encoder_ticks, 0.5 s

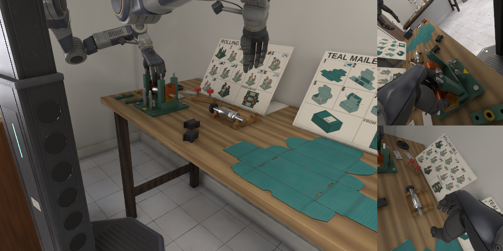R joints 107 98 -90 115 107 -50 -15, 374 -374 243, 0 1 -100, 94 34 1, 44, tips 15 17 124, 21 76 125, 4 76 125, -13 76 122, -27 78 109. L joints 40 53 -70 86 85 -91 -70, 434 98 110, 1 0 -100, 31 95 0, 29, tips 15 -24 124, 20 -69 126, 4 -68 126, -13 -67 122, -28 -64 109. Torso joints 585. Base. Camera -405 -717 411, 74 54 -41, 59 -81 0
3262,3168,1029,3357,3268,1474,1875,44,15,17,124,21,76,125,4,76,125,-13,76,122,-27,78,109,2506,2646,1253,3022,3015,1015,1250,29,15,-24,124,20,-69,126,4,-68,126,-13,-67,122,-28,-64,109,585,0,0,2048

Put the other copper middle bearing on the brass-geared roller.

3262,3168,1029,3357,3268,1474,1875,44,15,17,124,21,76,125,4,76,125,-13,77,122,-27,78,109,2506,2645,1253,3020,3015,1015,1248,45,15,-16,124,20,-76,126,4,-77,125,-13,-77,122,-28,-77,109,585,0,0,2048
